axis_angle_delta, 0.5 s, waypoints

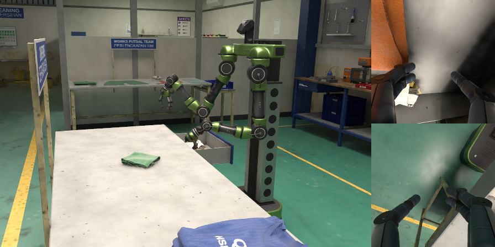R 484 -488 903, 0 0 -100, -53 85 0, 50, tips 0 -34 145, 12 33 146, -12 33 147. L 477 22 695, 18 -40 -90, 98 8 16, 69, tips 0 44 146, 12 -43 147, -12 -42 146. Base. Camera 1231 2202 1441, -31 -92 -23, -95 32 1

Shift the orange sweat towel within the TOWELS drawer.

right position: 0.0 0.0 0.0; gripper: 5.0; thumb: 0.0 0.0 0.0; index: 0.0 0.1 0.0; middle: 0.0 0.1 0.0
left position: -1.3 0.6 1.4; rotation: 0.99 0.07 -0.08 4.0; gripper: 2.5; thumb: 0.0 -2.4 0.0; index: 0.0 2.3 0.0; middle: 0.0 2.3 0.0
base: 0.0 0.0 0.0
